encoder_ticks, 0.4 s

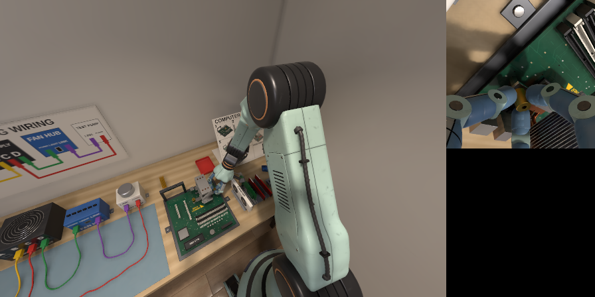R joints 11 28 121 45 40 -156, 392 28 52, -1 44 -90, -27 87 42, 12, tips 0 -13 147, 13 7 147, -13 7 147. Torso joints 292. Base. Camera 43 171 697, 63 -33 -70, -47 -88 0
2175,2363,3424,2555,2498,277,12,0,-13,147,13,7,147,-13,7,147,292,0,0,2048

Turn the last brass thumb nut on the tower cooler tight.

2173,2363,3424,2553,2495,844,0,0,-5,142,0,1,139,-2,1,141,292,0,0,2048
